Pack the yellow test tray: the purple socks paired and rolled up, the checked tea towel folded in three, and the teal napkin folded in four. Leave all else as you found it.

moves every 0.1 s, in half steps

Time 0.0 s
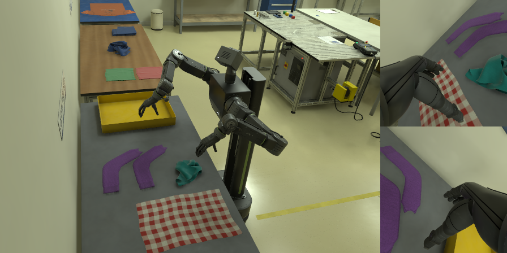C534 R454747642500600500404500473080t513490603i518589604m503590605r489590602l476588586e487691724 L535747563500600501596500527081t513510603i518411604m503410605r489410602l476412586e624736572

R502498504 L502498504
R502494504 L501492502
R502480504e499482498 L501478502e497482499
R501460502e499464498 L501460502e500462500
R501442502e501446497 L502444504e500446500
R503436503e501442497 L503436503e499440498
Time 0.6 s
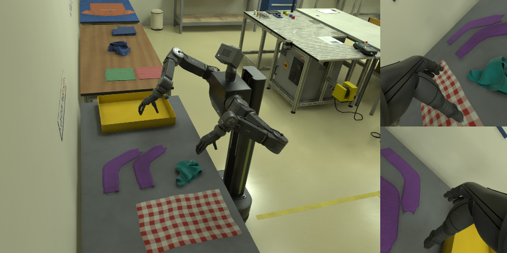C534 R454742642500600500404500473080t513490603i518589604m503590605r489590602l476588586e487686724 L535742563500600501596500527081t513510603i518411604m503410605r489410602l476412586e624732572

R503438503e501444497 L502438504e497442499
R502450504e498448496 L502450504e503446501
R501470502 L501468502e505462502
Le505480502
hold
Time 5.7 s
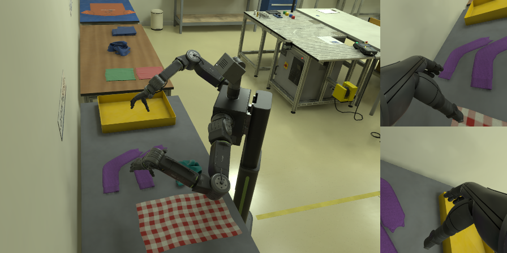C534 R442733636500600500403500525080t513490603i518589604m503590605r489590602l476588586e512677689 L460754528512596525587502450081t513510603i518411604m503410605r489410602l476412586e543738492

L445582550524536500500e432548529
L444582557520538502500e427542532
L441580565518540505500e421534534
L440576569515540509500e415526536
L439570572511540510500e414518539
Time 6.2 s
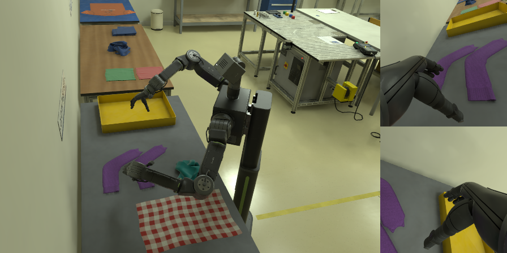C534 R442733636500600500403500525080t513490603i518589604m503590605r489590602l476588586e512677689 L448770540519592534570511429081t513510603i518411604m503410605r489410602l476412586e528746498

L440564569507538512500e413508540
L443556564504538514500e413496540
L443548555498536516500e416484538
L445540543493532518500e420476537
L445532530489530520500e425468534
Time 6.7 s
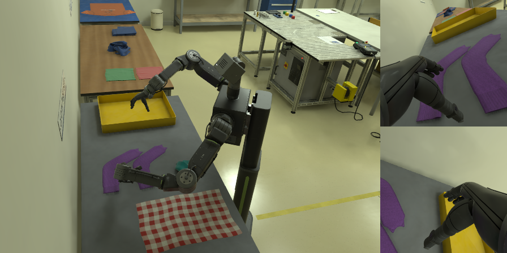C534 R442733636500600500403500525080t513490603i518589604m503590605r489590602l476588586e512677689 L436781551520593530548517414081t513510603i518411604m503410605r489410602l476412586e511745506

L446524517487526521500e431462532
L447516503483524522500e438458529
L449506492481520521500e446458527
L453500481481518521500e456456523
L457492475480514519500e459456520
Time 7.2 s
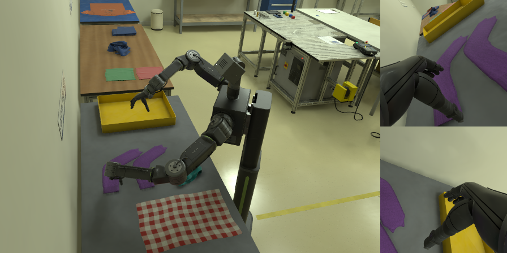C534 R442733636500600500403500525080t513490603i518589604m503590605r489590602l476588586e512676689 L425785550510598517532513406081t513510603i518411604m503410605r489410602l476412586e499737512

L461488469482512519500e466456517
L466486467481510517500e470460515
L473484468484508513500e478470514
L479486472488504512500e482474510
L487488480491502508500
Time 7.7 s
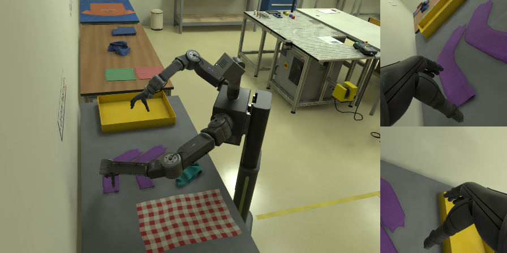C534 R442733636500600500403500525080t513490603i518589604m503590605r489590602l476588586e512676689 L418783544501600506525505403081t513510603i518411604m503410605r489410602l476412586e494730514

L493490488493502505500
L498494494
hold
hold
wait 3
L505496502
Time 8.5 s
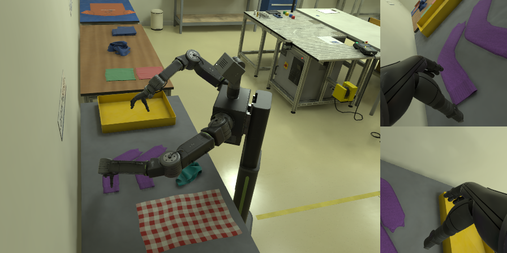C534 R442733636500600500403500525080t513490603i518589604m503590605r489590602l476588586e512676689 L417782542500600504524504403081t513510603i518411604m503410605r489410602l476412586e493728514

L506496504
hold
L505496502
hold
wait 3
R505502496495502498500
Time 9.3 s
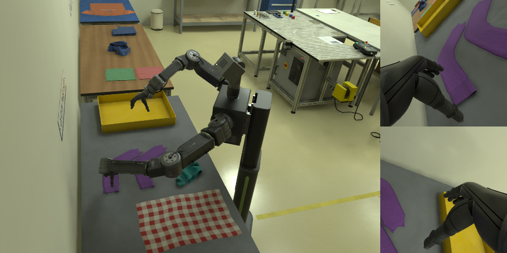C534 R442733636500600500403500525080t513490603i518589604m503590605r489590602l476588586e512676689 L417782542500600504524504403081t513510603i518411604m503410605r489410602l476412586e493728514

R511510484486504493500
R519522468472508486500e493514499
R528530449456514480500e491518499
R537536430439520470500e488520498
R544536409422530460500e487528501
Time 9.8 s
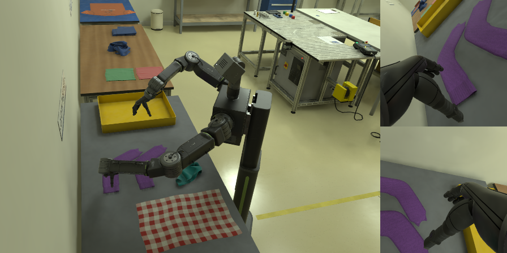C534 R446738626512596474407520531080t513490603i518589604m503590605r489590602l476588586e511679689 L417782542500600504524504403081t513510603i518411604m503410605r489410602l476412586e493728514

R547528393406542449500e484534503
R548512379395554438500e482542503
R541492373385568425500e480548504
R525470376378580413500e480554504
R502450388374592400500e480558504
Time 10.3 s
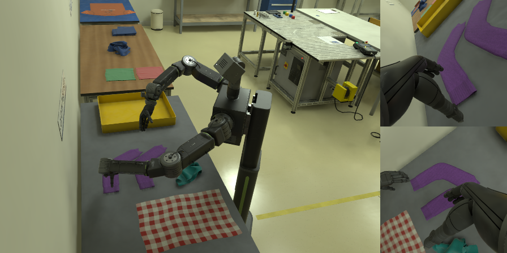C534 R454737599520542411445580525080t513490603i518589604m503590605r489590602l476588586e508686690 L417782542500600504524504403081t513510603i518411604m503410605r489410602l476412586e493728514

R472438410373604387500e480562504
R442440440375614375500e480568504
R413456474380620362500e485566504
R394484511385624354500e484572503
R387520540390624345500e488568503
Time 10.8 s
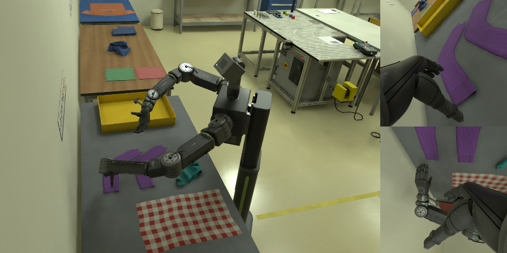C534 R438726590446476419525587457080t513490603i518589604m503590605r489590602l476588586e504697690 L417782542500600504524504403081t513510603i518411604m503410605r489410602l476412586e493728514

R393562566397624342500
R412600579405620340500
R441632584412616342500e494568502
R469648585420612345500e497568503
R492652588425612351500
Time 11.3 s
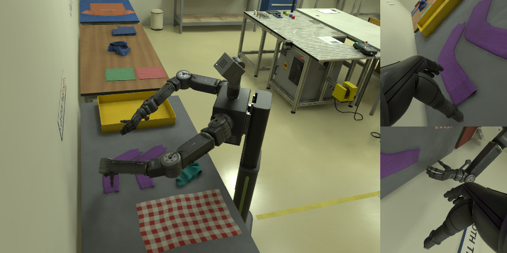C534 R421749607408538488515505401080t513490603i518589604m503590605r489590602l476588586e503710691 L417782542500600504524504403081t513510603i518411604m503410605r489410602l476412586e493728514

R515648590434608356500e503576507
R535636585442602364500e510576513
R552618571451588375500e512572512
R564596553460570391500e514564512
R566572537468554409500e512552508
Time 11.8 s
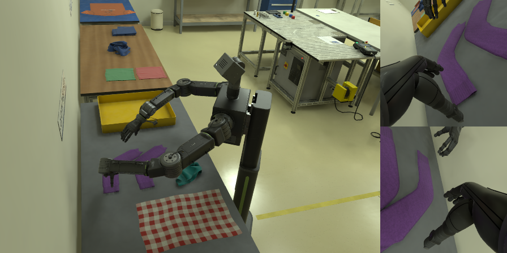C534 R430776622471596504446487417080t513490603i518589604m503590605r489590602l476588586e505725694 L417782542500600504524504403081t513510603i518411604m503410605r489410602l476412586e493728514

R557550526477538431500e511542506
R541530515485524454500e508528503
R525516507491512473500e504518498
Re501506497
hold
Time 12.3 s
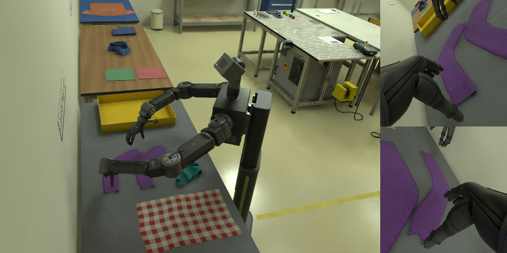C534 R437782624498600497433497426080t513490603i518589604m503590605r489590602l476588586e506730695 L417782542500600504524504403081t513510603i518411604m503410605r489410602l476412586e493728514

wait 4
R503498503
R505496502
hold
hold
hold
R503502503t500501501i500499501m500498500r500498500l500499501 L502502504t500499500i500501500m500502500r500502500l500501501
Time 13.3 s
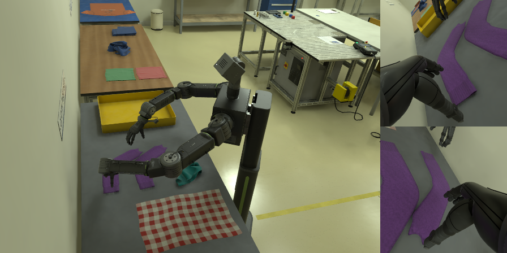C534 R438782624498600497433497426080t513490603i518589604m503590605r489590602l476588586e506730695 L417782542500600504524504403081t513510603i518411604m503410605r489410602l476412586e493728514

R503506501t500505501i500495501m500495500r500495500l500497502 L500506504t500496501i500505501m500505500r500505500l500503502
R501514502500502500500t500504501m500495500r500495500 L499512507t500495501i500506501m500505500r500505500
R501518502t500508501i500494500m500493500r500493500l500496502 L498518510499502503500t500492501i500507501m500507500r500507500l500504502
R499524503i500495499l500497502 L496522511i500506500l500504502
R499526503501502502500t500508500i500494499m500493500r500493500l500495502 L497526512t500493500m500507500r500507500l500505502
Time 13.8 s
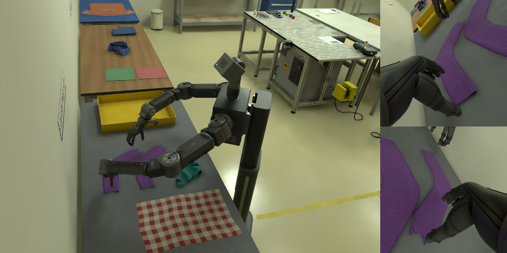C534 R437784624498600497432497427069t513498605i517579606m503582605r490582602l476583588e507731695 L416784544499600503524503403070t513502605i518420606m503419605r490418602l476417588e492730515

R499528503t500504500i500499499l501492503 L494528511500502500500t500496500i500504500l500507503
R499530503501504502500t500505500i500496500m500493500r500493500l501495502 L495528513t500494500i500507500m500507500r500507500l501507503
R498530501t500504500i500496500l500495501 L495528513500502500500i500505500l501509502
R498528501t500507500i500493500m500493500r500493500l499496500 L494528511t500493500i500506500m500507500r500507500
R499528503500502500500t500510500i500490500l499497500 L495528513499502503500t500490500i500505500l500504500
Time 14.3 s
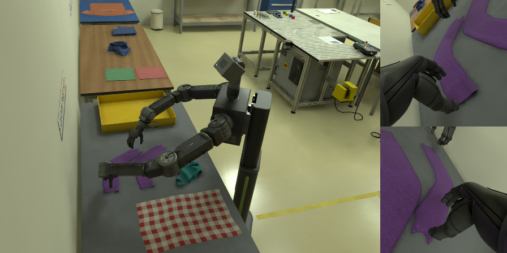C534 R436790624497600498431497428054t513506605i517572605m503573605r490572602l478571593e507735693 L415791546499600504522504403054t513494605i518428605m503428605r490428602l477429592e490733520

R499528503500502500500t500510500i500496500m500495500r500495500l499497499 L496528511t500490500i500505500m500505500r500505500l499503500
R499530503t500503500i500495500m500495500r500495500l499496498 L497528512498504501500t500497500i500505500m500505500r500505500l499503500
R499532503500502500500t500503500i500496500m500495500r500495500 L496530511t500497500i500505500m500505500r500505500l500503500
R501536502t500502500m500495500r500495500l500500499 L498536510500502500500i500505500m500505500r500505500l500503500
R501538502t500508498i500496499m500498499r500497500l501500500 L499538507t500491499i500504500m500502500r500503500
